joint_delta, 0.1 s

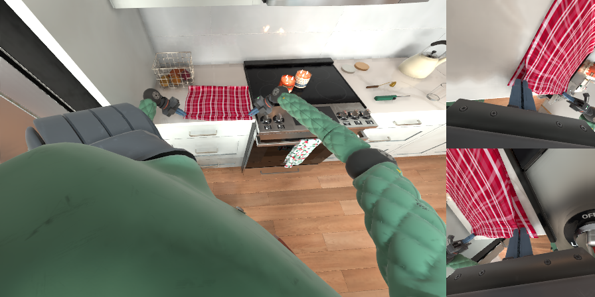R joints 64 -3 -87 59 -78 63 -155, 732 365 943, -35 52 -78, 32 -71 -62, 2. L joints -22 26 44 108 69 -86 37, 451 684 940, 52 -36 -78, 70 -34 63, 2. Torso joints 900. Camera 112 53 1643, 38 34 -86, 66 -75 0

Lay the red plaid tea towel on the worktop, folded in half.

R502501499501499501500498 L500502500501499498502498
